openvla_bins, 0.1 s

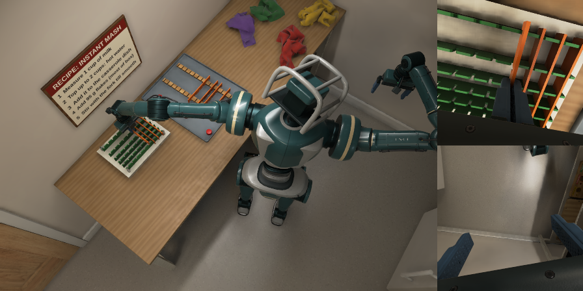R 710 -221 1405, 3 40 91, -96 -24 14, 110. L -433 -78 1675, 3 41 91, 62 -72 31, 3. Base. Camera 2379, -3 -40 -91

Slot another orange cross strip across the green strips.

128 128 128 128 128 128 255 128 129 130 128 128 128 0 128 128 128
